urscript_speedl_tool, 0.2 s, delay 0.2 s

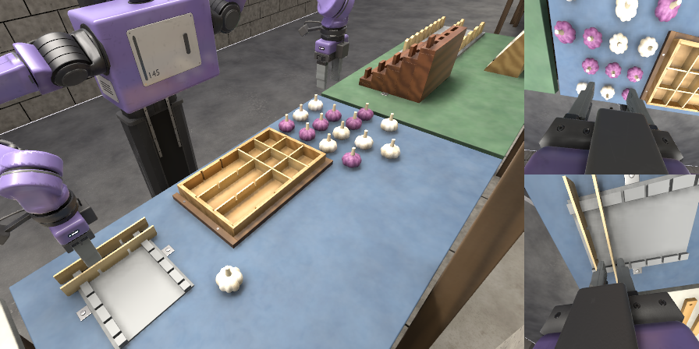R -374 510 359, 0 100 0, 72 0 -70, 22. L 178 409 883, 0 100 0, -69 0 -72, 60. Base. Camera 582, -3 66 75, 100 5 0

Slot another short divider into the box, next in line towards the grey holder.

speedl(in_tool([0.058, 0.005, 0.065, 0.00, 0.00, 0.00]), a=5) # right
rq_move(196) # right
speedl(in_tool([0.000, 0.000, 0.000, 0.00, 0.00, 0.00]), a=5) # left
rq_move(92) # left
set_base([0.000, 0.000, 0.00])
